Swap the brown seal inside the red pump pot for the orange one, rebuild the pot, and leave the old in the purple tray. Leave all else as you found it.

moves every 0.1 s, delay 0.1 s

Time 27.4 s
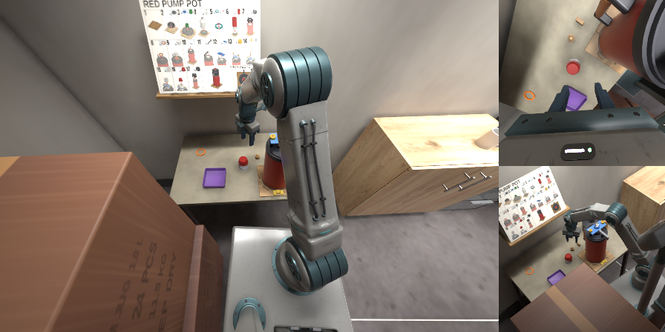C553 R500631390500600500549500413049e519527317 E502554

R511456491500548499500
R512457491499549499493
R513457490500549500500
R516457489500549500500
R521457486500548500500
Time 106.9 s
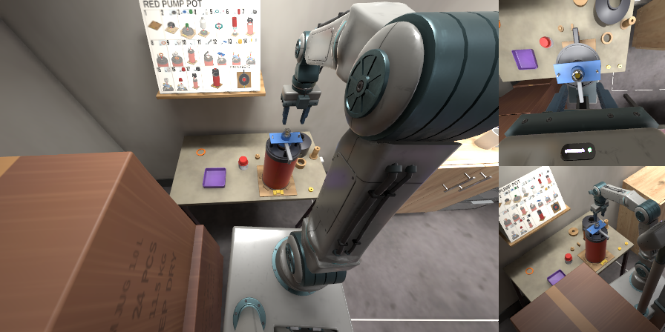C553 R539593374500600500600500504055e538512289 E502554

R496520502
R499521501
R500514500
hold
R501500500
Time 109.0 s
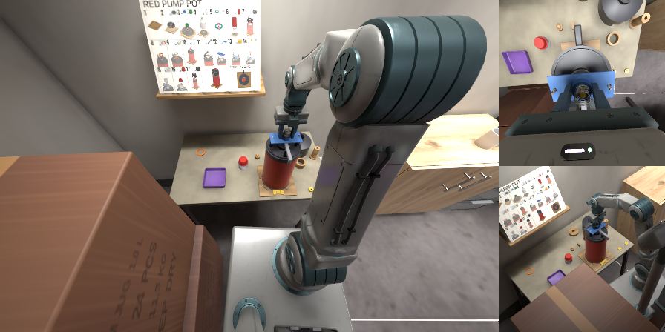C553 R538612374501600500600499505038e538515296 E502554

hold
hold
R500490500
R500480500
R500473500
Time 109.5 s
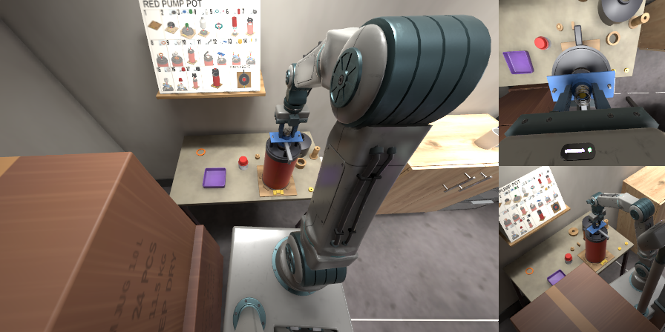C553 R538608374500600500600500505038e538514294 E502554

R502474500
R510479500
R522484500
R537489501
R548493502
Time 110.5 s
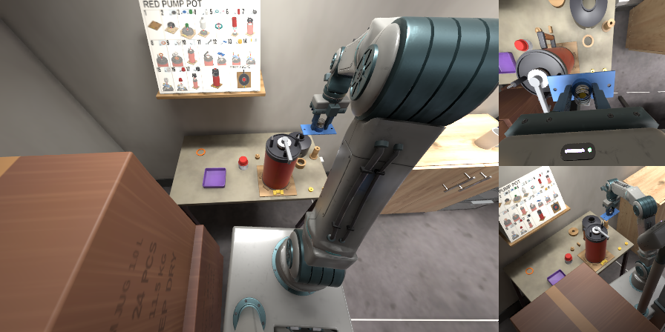C553 R573606376500600500600500505038e546516299 E502554

R527546504
R519551503
R513553502e507515528
R509554501
R506554500
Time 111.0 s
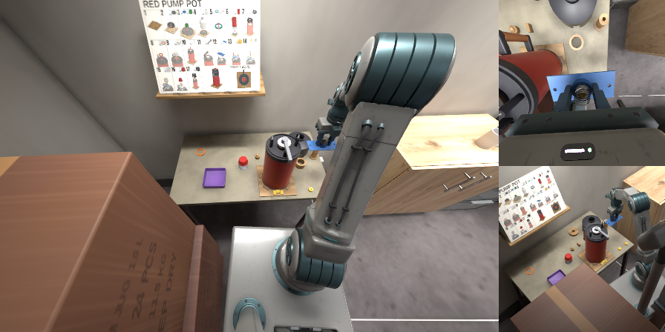C553 R583632378500600500600500505038e551523314 E502554

R505554498
R505554498
R505554497
R505554497
R505554496
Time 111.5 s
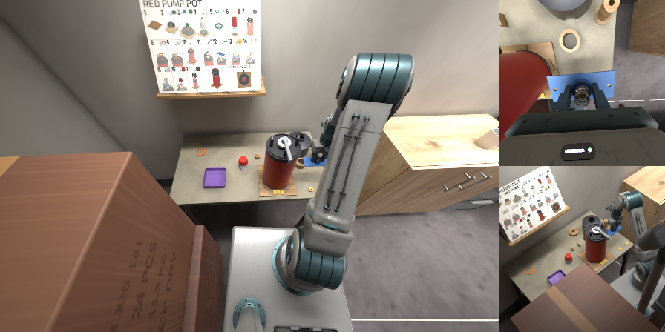C553 R585661377500600500600500505038e557535328 E502554

R505554496
R504553498
R502549499
R501539499
R501526500
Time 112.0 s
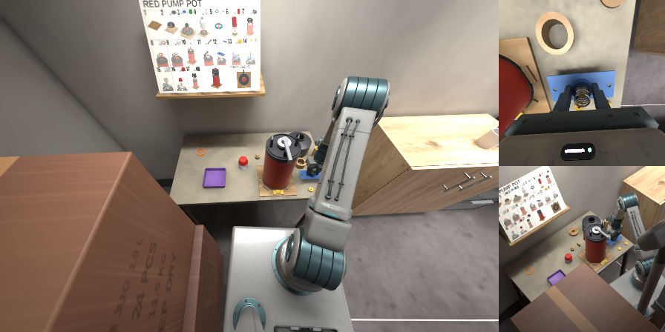C553 R587688376500600500600500505038e565552340 E502554

R500513500
hold
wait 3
R500500500
R500502500
R500504500
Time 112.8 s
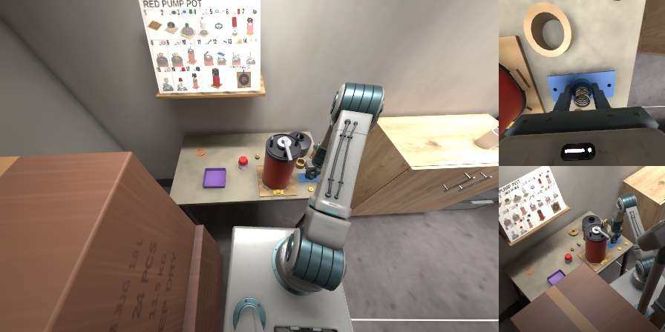C553 R587691376501600500600500505038e566555342 E502554

R500505500
R500506500
R500506500
R500500500
hold
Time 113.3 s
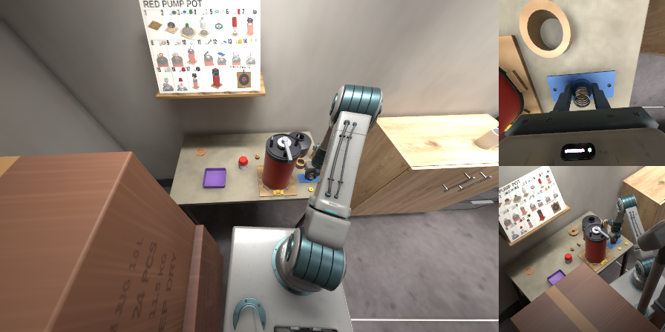C553 R587693376500600500600500505038e567556343 E502554

hold
hold
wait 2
R500500500500500500516
hold
hold
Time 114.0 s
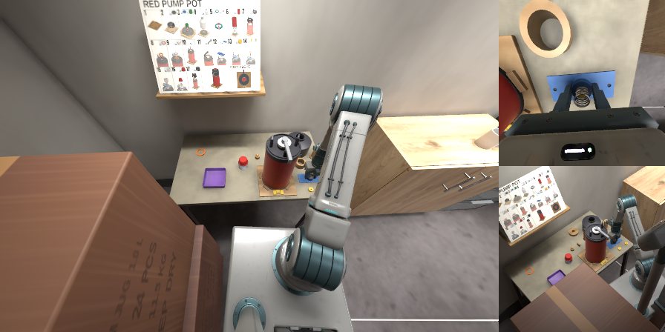C553 R587693376500600500600500505054e567556343 E502554

hold
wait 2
R500487500
R500472500500500501500
R500458500
R500451499500500500497
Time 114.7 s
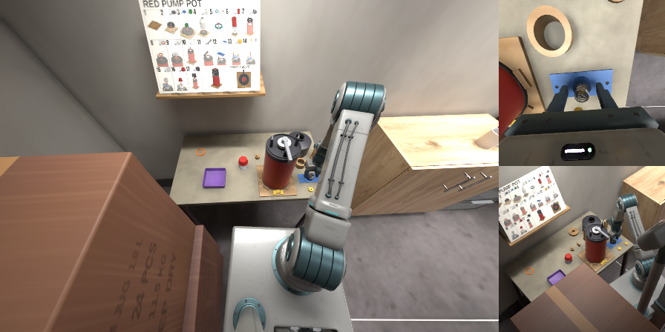C553 R587686376500600500600500505054e565548338 E502554

R499446499
R497444498500500500493
R495443495
R492443493499500500496
R487445489
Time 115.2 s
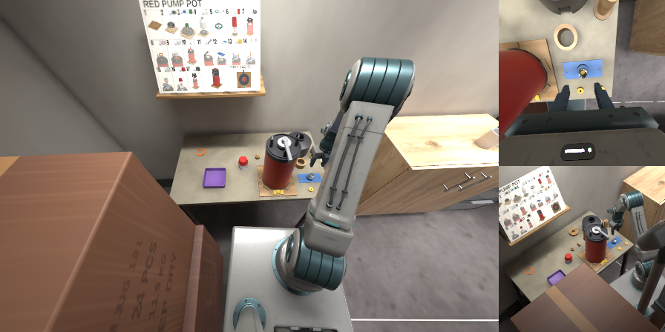C553 R586657374500600501600500505043e557530322 E502554

R485447486500500500496
R482447485
R480448486500500500496
R477449489499500500500
R473450492499500501497
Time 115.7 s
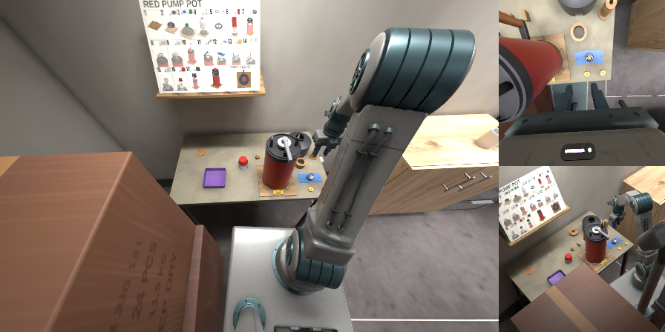C553 R577628367500600501600500505035e547516300 E502554

R469452496
R463456499
R457463501
R452470502
R449481503
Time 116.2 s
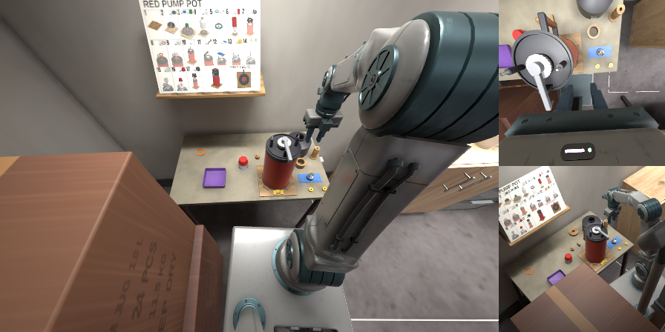C553 R558606366500600501600500505032e541512286 E502554

R451492503
R464506502
R480516501
R492523501500500500500
R497524500
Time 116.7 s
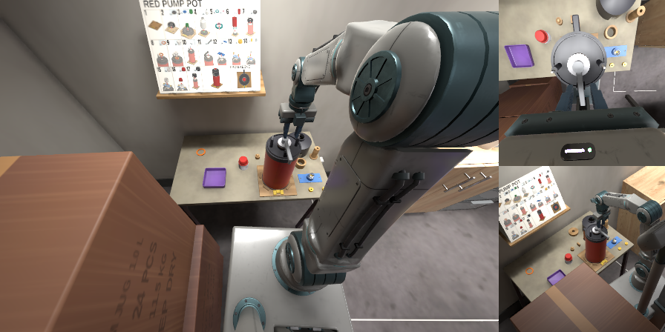C553 R539606367500600500600500505032e539512287 E502554

R500515499
R501505500
hold
R500500500
R500501500
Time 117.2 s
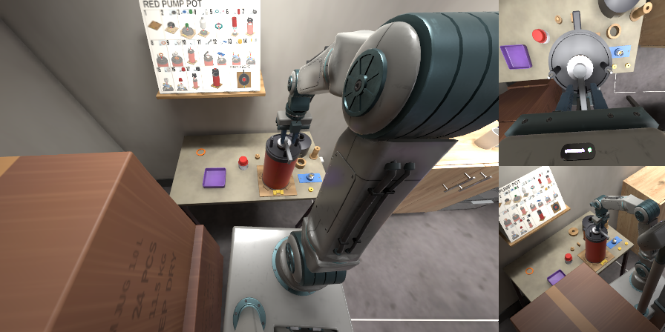C553 R539612367500600500600500505032e539512289 E502554

R500507499
R500514499500499500500
R500516499
R500513500500499500500
R500507499
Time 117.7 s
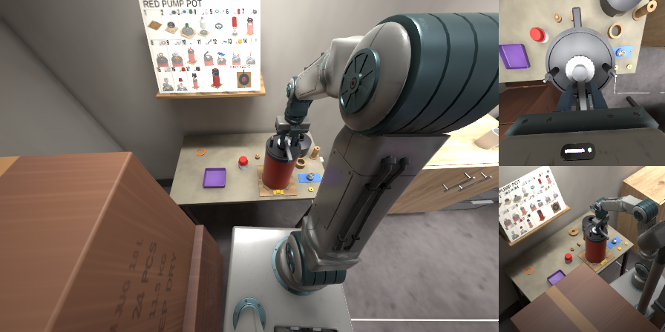C553 R539617366500600500600500506032e538513292 E502554

hold
hold
R500500500500500500476
hold
hold
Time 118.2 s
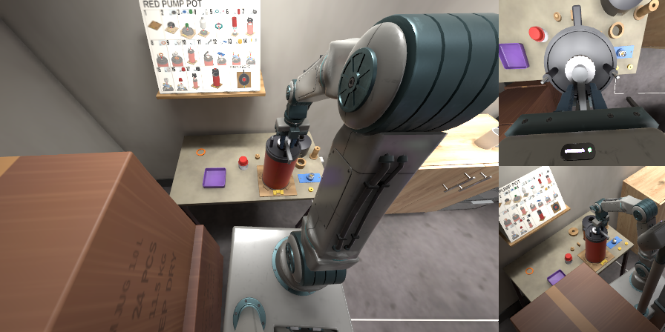C553 R539618366500600500600500506013e538513292 E502554

hold
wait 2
R500490500
R500480500
R500473500
R500472500
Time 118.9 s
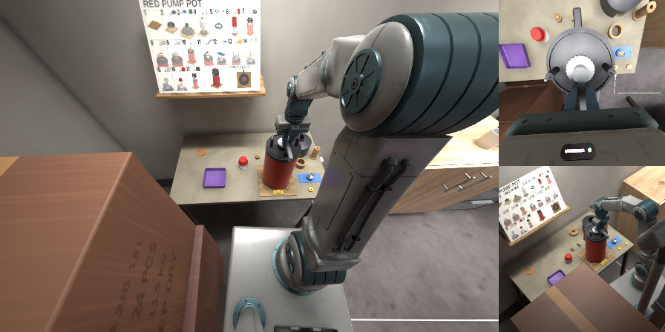C553 R539613366500600500600500506013e539512288 E502554

R498471501
R494473501
R479479501
R464488501499500500500
R453502502498500500500
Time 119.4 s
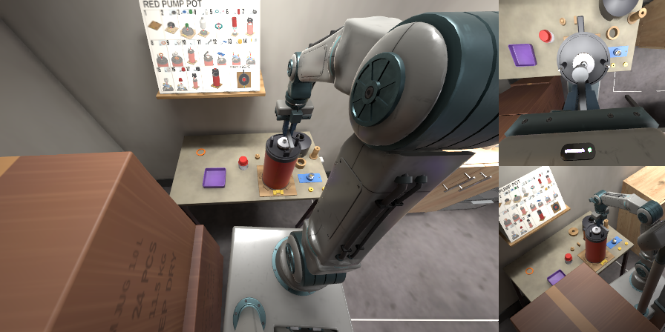C553 R533600367500600500600500506013e537512285 E502554

R451515503
R454527504498500500500
R458533503
R464539503498500500500
R469543503
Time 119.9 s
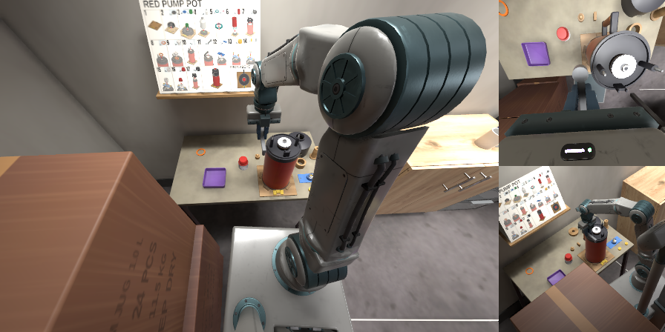C553 R509611368501600497600500506013e531515296 E502554

R473547503498501501500
R476548502
R480550502498500500500
R483551502498500500500
R486552502
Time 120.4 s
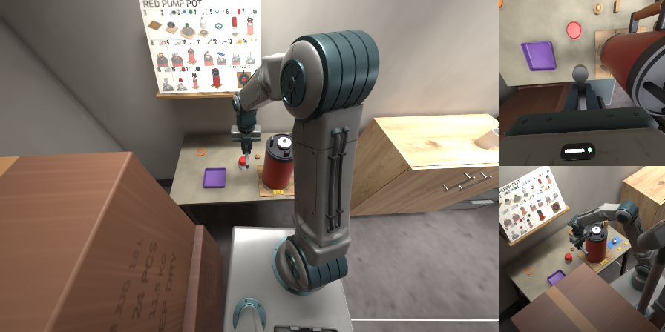C553 R496636370501600493600500505013e523524314 E502554

R488552501499501500500
R491553501499501500500
R493553501499500500500
R495553501499500500500
R496553501
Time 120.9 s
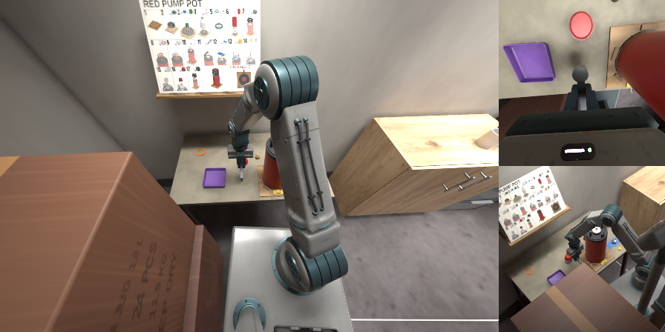C553 R491665370501599490600500505013e515539330 E502554

R498552501
R499549500500500501500
R500538499
R500526499
R500512499
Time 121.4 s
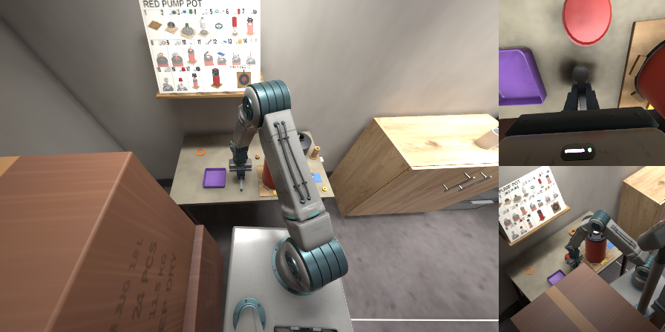C553 R490689371500599489600500504013e510554341 E502554

R500504500
hold
hold
R500501500
R500503500
R500505500
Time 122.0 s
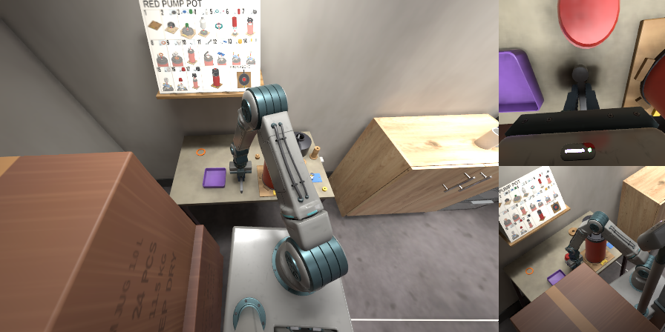C553 R490691371500599490600500505013e510556342 E502554

R500505500
R500505500
R500500500
hold
hold
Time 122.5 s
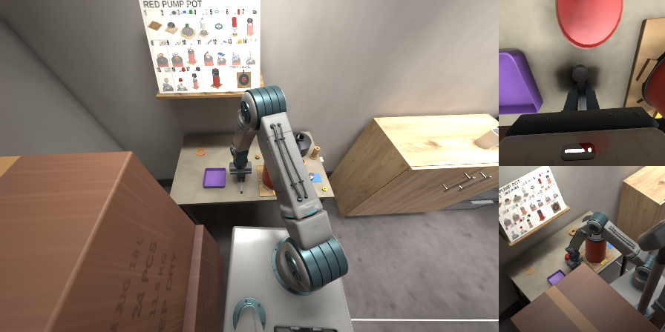C553 R490692371500599490600500505013e510556342 E502554

hold
hold
hold
R500500500500500500519
hold
hold
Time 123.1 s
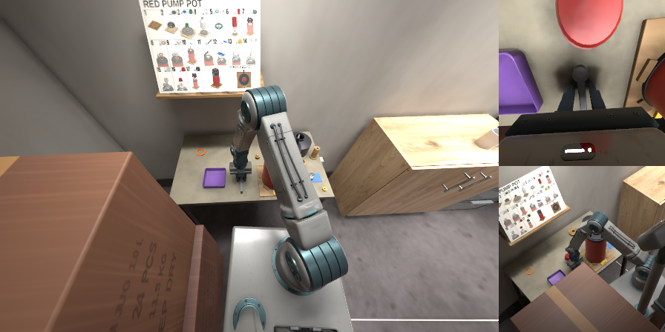C553 R490692371500599490600500505032e510556342 E502554

hold
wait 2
R500488500
R500475500
R500461500
R501454500
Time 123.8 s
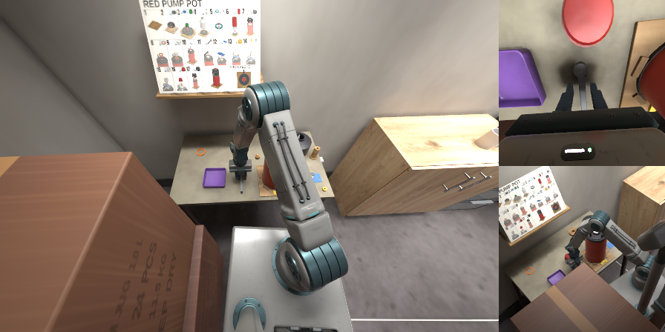C553 R490683371500599490600500504032e511549338 E502554

R501448500
R503447499
R504447500500501499500
R506447500500502499500
R508447499501503500500
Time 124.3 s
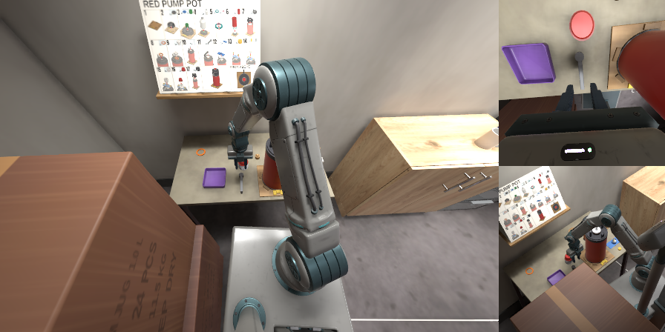C553 R491655371500600490600500503032e518532323 E502554

R510448499501504500500
R513449498501504500500
R515449498502504500500
R519450497502505500500
R523452496502505499500
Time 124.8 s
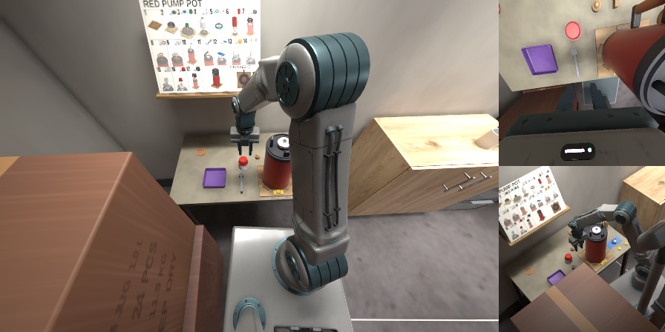C553 R499628369499600494600500495032e526520306 E502554

R525454497502505499500
R527455498502505500500
R531458502501505500500
R536463506501504499500
R543474510502504499500
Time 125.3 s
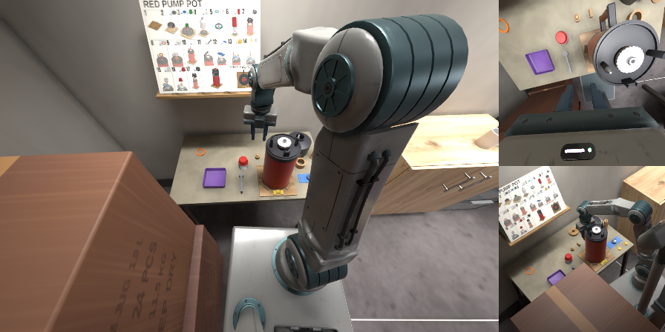C553 R514605369500600497599500487032e533514292 E502554

R548485511502504500500
R549499511501503500500
R544510509501503499500
R530519506
R516522503
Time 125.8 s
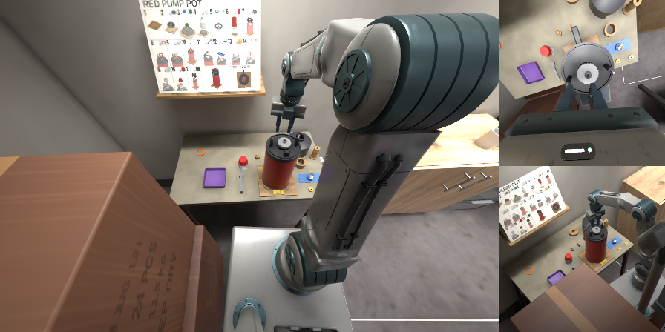C553 R536606374500600500598500481032e537514293 E502554

R506524501
R502523500
R500514500
hold
hold
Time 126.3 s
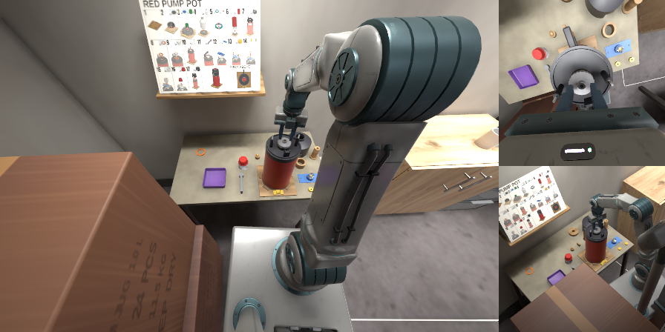C553 R538614374500600500598500481032e538515297 E502554

hold
R500505499
R500510499
R499512499
R499509500
R500505500
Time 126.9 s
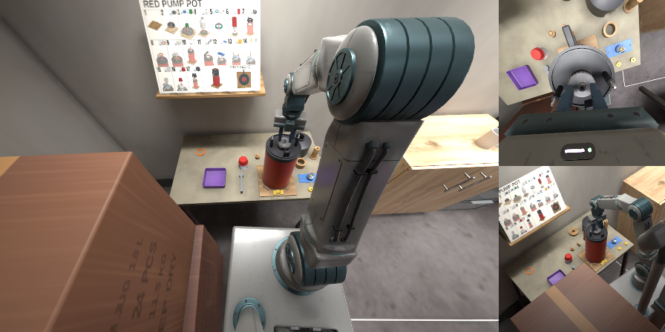C553 R538618374500600500598500481032e537515299 E502554

hold
hold
R500500500500501501478
hold
R500500500500500500500
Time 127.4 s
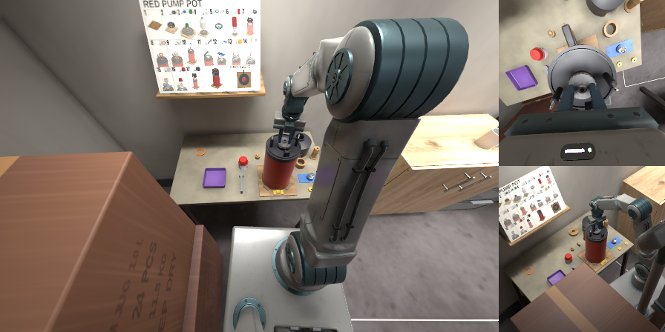C553 R538619374500600500598500480017e538516299 E502554

hold
R500500500500500500493
hold
hold
R500487500
R500472500
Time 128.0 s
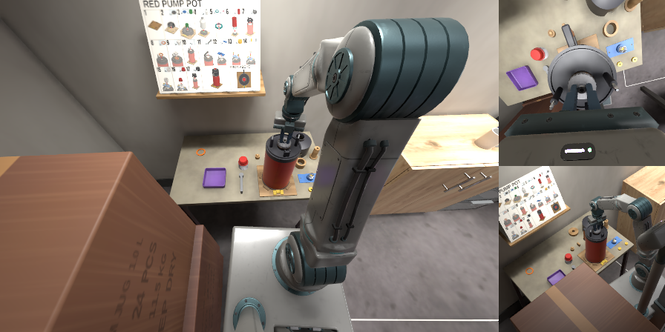C553 R538617374500600500598500480016e538515298 E502554

R500458500
R500450500
R500445500
R500444500
R500444501
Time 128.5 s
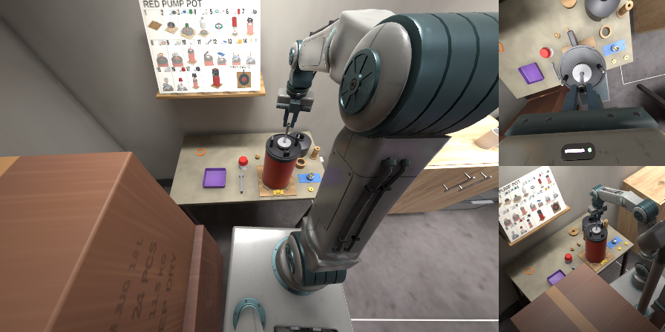C553 R538591374500600500598500480016e538512289 E502554

R500444501
R500445501
R500446500
R500453500
R501462502
